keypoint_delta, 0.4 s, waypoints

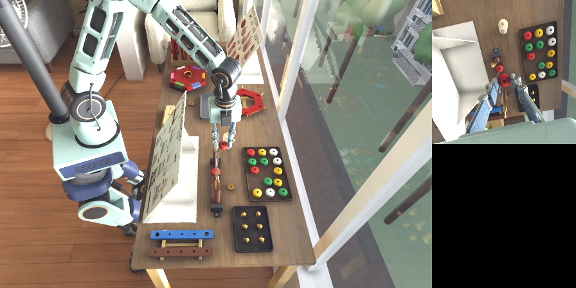R 39 705 625, 1 100 0, 100 -1 9, 33. Base. Camera 921, 2 75 66, 100 -2 0

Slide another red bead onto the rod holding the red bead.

R479492498511500503485501495 B500500500
